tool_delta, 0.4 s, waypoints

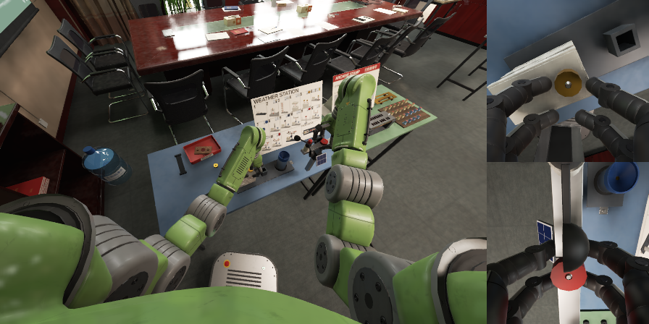R 341 534 457, 0 100 -1, -42 1 91, 16, tips 18 -15 145, 18 17 145, -18 17 145, -18 -16 145. L 35 691 409, 0 100 0, 100 0 -3, 32, tips 19 25 146, 18 -24 146, -18 -16 144, -18 16 144. Base. Camera 807, 0 83 56, 100 0 0

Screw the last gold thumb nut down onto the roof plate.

R500500499500500500485t500538475i499447454m499448458r499551455 L511494481501500485505t500502500i500497500m500490502r500511502 B500500500
